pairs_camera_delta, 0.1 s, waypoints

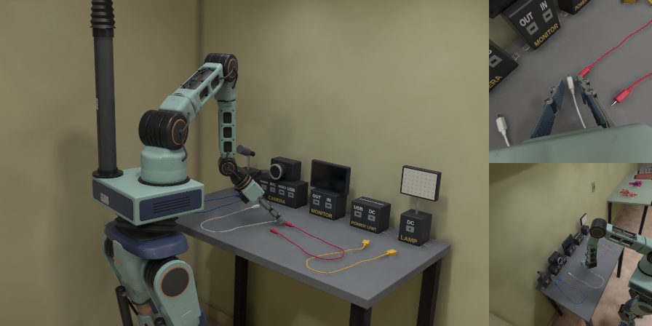R 124 200 1955, 66 69 31, 20 24 -95, 32. Base. Camera 687, 3 -97 -24

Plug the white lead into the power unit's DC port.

position x=-1 y=+1 z=+0 rotation rx=+0.1 ry=-1.0 rz=-0.2 | base forward=+0 left=+0 turn_left=+0.0
